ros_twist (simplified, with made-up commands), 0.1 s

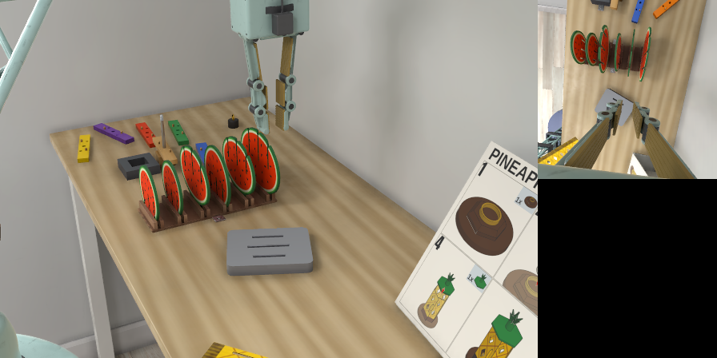R 617 -615 243, -2 0 -100, -1 -100 0, 26. Base. Camera -503 -76 737, 81 -38 -45, -44 -90 -2

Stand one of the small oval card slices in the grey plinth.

twist: {linear: {x: 0.230, y: 0.010, z: -0.033}, angular: {x: 0.00, y: 0.00, z: 0.00}}
gripper: {position: 0.026}
cmd_vel: {linear: {x: 0.000, y: 0.000}, angular: {z: 0.00}}
